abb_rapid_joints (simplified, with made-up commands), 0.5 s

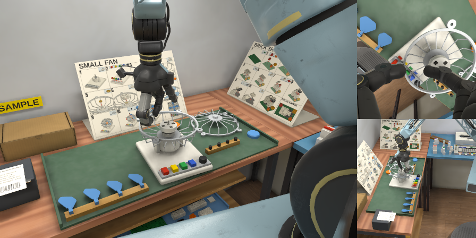R joints -23 36 -21 111 20 35 24, 685 64 176, 4 -1 -100, 82 -57 4, 30, tips 0 -31 157, 30 124 157, 0 23 160, -30 123 158. Torso joints 571. Camera -49 235 566, 84 -29 -46, -32 -95 1
MoveAbsJ [-23.2,35.6,-21.4,110.6,19.9,35.0,24.3], v10, fine, tool0;
g_MoveTo 30.2;
Set_thumb [0.0,-30.8,156.7];
Set_index [30.3,124.2,157.3];
Set_middle [0.0,22.8,160.1];
Set_ring [-30.3,123.3,158.3];
Set_torso [571.5];

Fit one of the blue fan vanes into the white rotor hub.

MoveAbsJ [-23.5,31.7,-11.5,115.8,11.2,31.5,2.9], v200, fine, tool0;
g_MoveTo 19.7;
Set_thumb [0.0,-22.8,157.8];
Set_index [30.3,123.5,157.5];
Set_middle [0.0,20.1,160.0];
Set_ring [-30.3,124.6,157.0];
